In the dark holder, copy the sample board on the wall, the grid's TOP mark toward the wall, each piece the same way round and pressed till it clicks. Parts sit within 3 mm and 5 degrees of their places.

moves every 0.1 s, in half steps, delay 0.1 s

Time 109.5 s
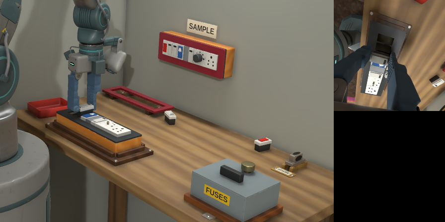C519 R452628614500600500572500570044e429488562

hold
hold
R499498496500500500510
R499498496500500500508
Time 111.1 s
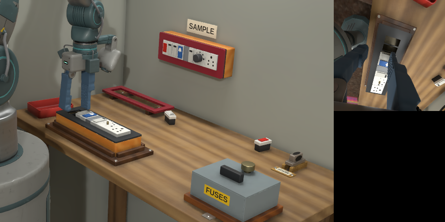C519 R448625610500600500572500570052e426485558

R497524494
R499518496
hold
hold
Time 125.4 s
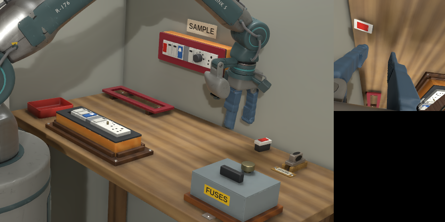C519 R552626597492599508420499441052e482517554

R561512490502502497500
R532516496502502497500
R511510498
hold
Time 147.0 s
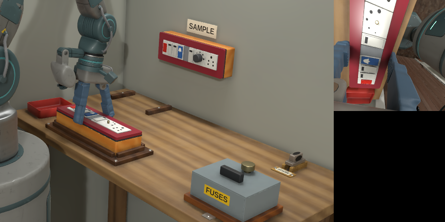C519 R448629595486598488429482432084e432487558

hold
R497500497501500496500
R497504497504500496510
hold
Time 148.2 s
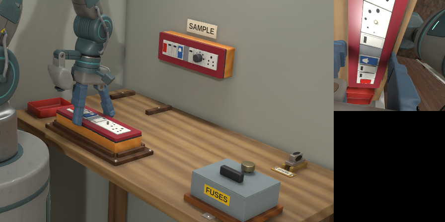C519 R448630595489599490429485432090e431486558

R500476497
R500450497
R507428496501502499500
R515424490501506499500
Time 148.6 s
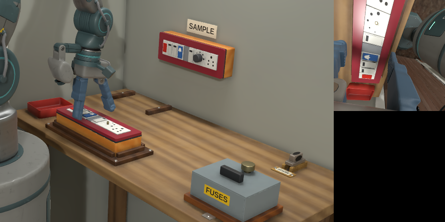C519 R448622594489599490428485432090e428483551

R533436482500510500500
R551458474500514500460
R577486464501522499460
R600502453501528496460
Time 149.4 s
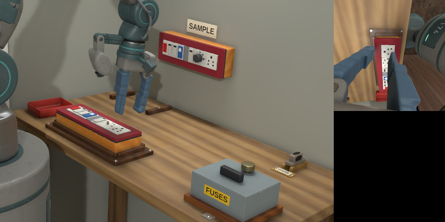C519 R483617579489599497409489459038e440483541

R629518437500536491500
R632520439499536491500
R629520439500538492500
R629520440500538492500
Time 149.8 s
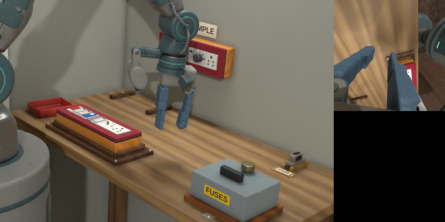C519 R509621567492600500402493483038e454489539

R630518439499536492500
R630518441499536492500
R630520441498536492500
R627520443498536492500
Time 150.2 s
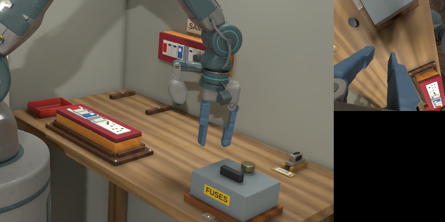C519 R536624555496600501400496509038e470497535

R610516450497530492500
R587514459499524494500
R556516474499516494500
R532518486499510496500
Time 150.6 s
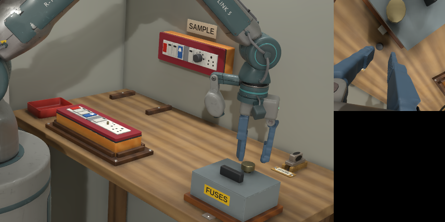C519 R554628547499600501403499526038e480506531

R514512496
hold
hold
hold
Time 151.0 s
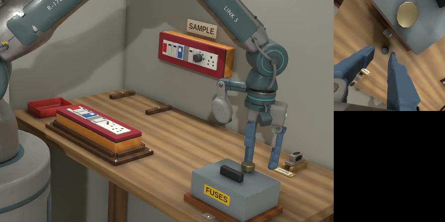C519 R556630546500600501404500528038e482508531

hold
hold
R497498503
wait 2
R496496501
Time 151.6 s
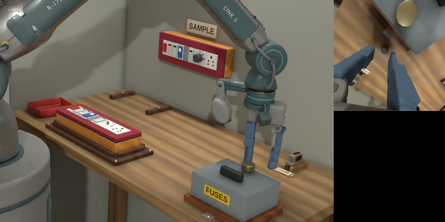C519 R556630547500600501404500528038e482508531

hold
hold
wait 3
R498516501
R498532499
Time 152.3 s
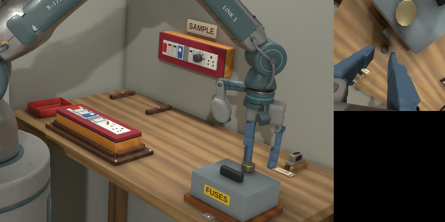C519 R556630547500600501404500528038e482508531

R498542499498500501500
R498540499
R496536501
R496532501
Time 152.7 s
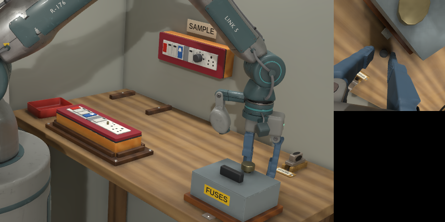C519 R556637547500600500404500528038e485511532

R498516501
hold
hold
R498498501500500500462
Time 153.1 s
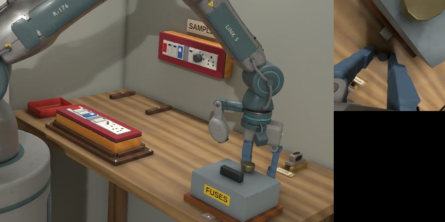C519 R556642547500600500404500528038e487513532

hold
hold
hold
hold
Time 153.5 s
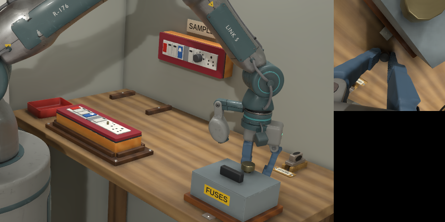C519 R556642547500600500404500528023e487514533

hold
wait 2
R494478502
R487458506
R471450515
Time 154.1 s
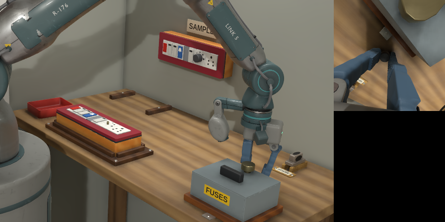C519 R555638547500600500404500528022e485511532

R449458525
R420468540
R396474551
R380476560
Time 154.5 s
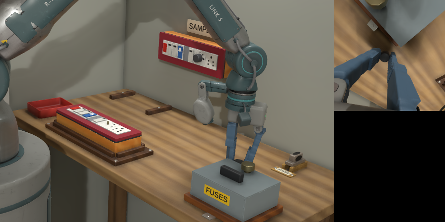C519 R541632554500600500404500528022e474501535

R373476564
R371476564
R370476563
R370476563
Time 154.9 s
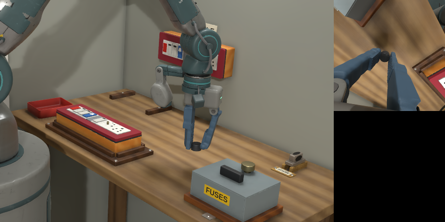C519 R518628565501600499404501528022e463494539

R369476565
R369476565
R371476564
R372478562
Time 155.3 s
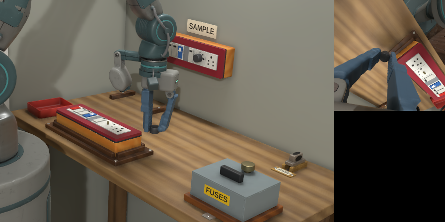C519 R489623580501600499404501528022e442485544

R378478560
R396482551
R420488540
R449504525
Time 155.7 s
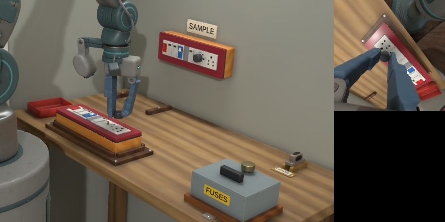C519 R468620590500600499404501528022e431481545

R473514514
R488514503
hold
hold
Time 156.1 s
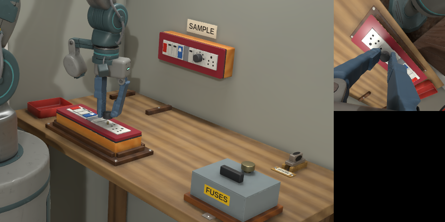C519 R464623592499600500404499528022e431482547

hold
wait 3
R501498496
hold
hold
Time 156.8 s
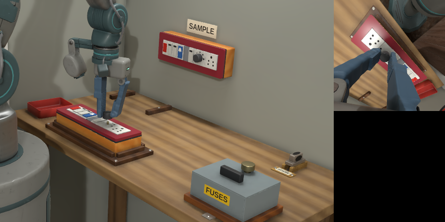C519 R465623592499600500404499528022e431482547

hold
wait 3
R500502500504500499500
R500506500
R499510498504500499500
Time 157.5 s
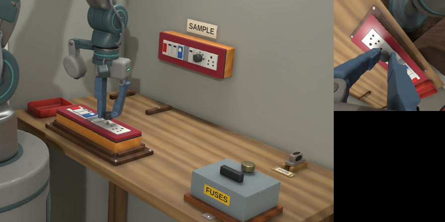C519 R465623592500600501404499528022e431482547

R499510498
R499510498
R499508498
R499506498
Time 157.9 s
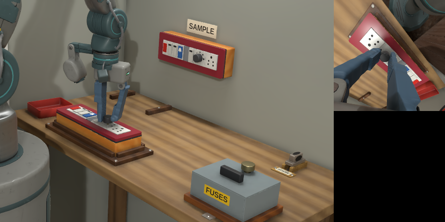C519 R465626592500600502404499528022e433483548

hold
hold
hold
R499504498
R499512498
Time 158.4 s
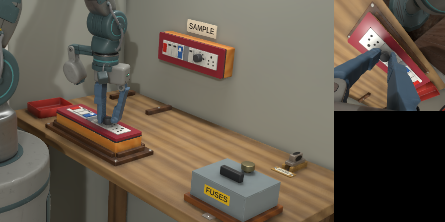C519 R465626592500600502404499528022e433483549

R499516498
R499520498
R499522498
hold
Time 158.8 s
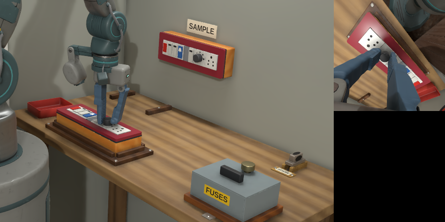C519 R465627592501600502404500528022e434484550

hold
R499514498
R499504498
R499496498
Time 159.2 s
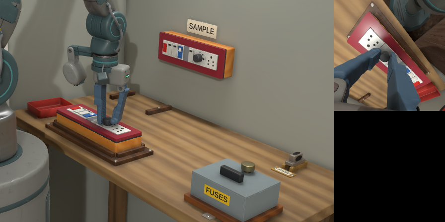C519 R465627592500600502404500528022e433484549

R499488498
hold
hold
R498494499
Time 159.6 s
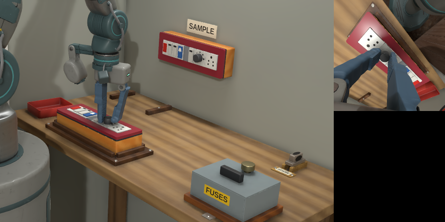C519 R465626592500600502404499528022e433483548

hold
hold
hold
R499500496
R499504496500500500515
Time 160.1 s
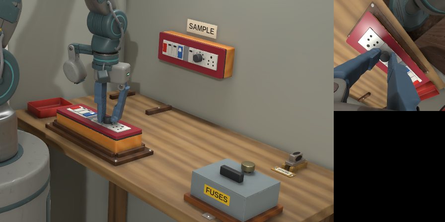C519 R465626592500600502404499528022e433483548

R499504498
hold
hold
hold
R497498497
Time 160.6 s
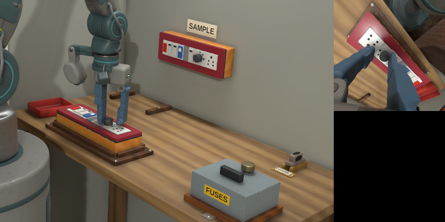C519 R465627592500600502404499528037e433483549

R495498497
hold
hold
hold
R500474500502500499500
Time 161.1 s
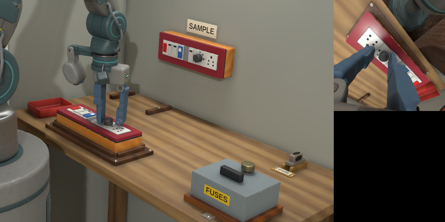C519 R465627592500600502404499528037e433483549

R504446505505500496500
R512412519518500489500
R520394534529502479500
R531390551541502469500
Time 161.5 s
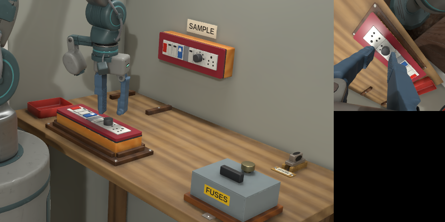C519 R466615595505599510404502528037e424478537

R534400559546500464500
R530424554541500468500
R521446538531500477500
R511472520517500487500
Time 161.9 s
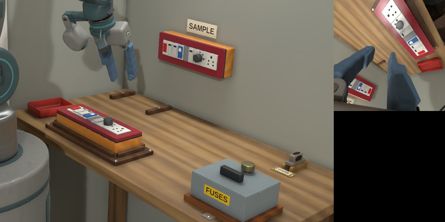C519 R472597605526590536406515531037e414475525

hold
hold
hold
hold
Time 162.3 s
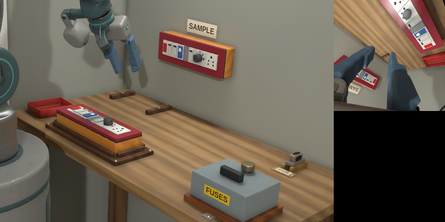C519 R473595607529587541407517532037e414475524

R500498498
hold
hold
hold
hold
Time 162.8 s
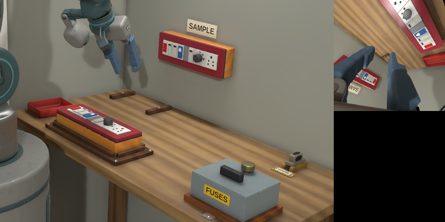C519 R474595607529587541407517531037e414475524

hold
hold
hold
hold
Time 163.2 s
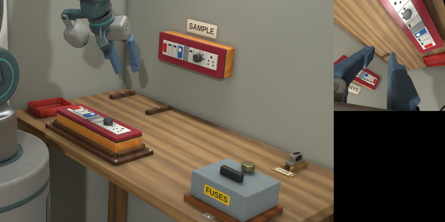C519 R474595607529587541407517532037e414475524

hold
hold
hold
hold
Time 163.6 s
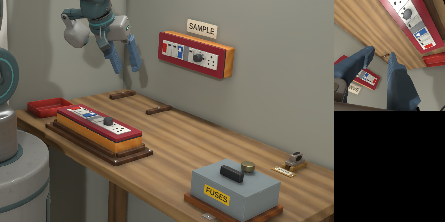C519 R474595607529587541407517532037e414475524

done
